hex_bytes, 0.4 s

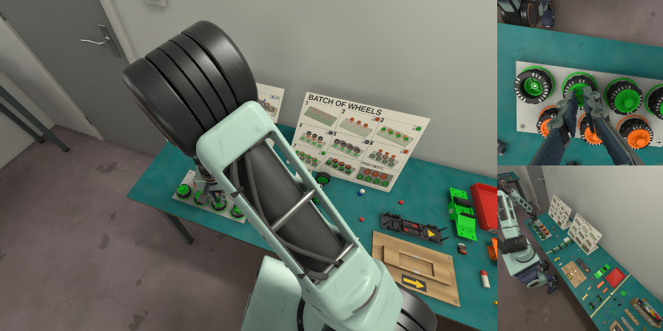R -110 707 340, -1 100 0, -100 -1 -5, 12. Base. Camera 767, 0 82 57, 100 0 0

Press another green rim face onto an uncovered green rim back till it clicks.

8008017BB800800800F2D800800800
